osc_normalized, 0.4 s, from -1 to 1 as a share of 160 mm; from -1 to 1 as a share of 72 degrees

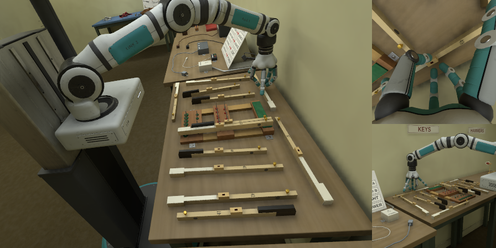R 707 330 48, 0 0 -100, 100 0 0, 25, tips 0 -20 146, 113 -37 129, 12 16 147, -12 17 146, -113 -36 129. Base. Camera 426 -535 537, -12 78 -61, 98 1 -17

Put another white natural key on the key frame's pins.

[0.001, -0.002, -0.099, -0.001, 0.001, 0.000, 0.90, 0.000, 0.040, 0.000, 0.000, 0.000, 0.000, -0.028, -0.035, -0.002, 0.022, -0.028, 0.001, 0.000, 0.000, 0.000, 0.000, 0.000, 0.000]
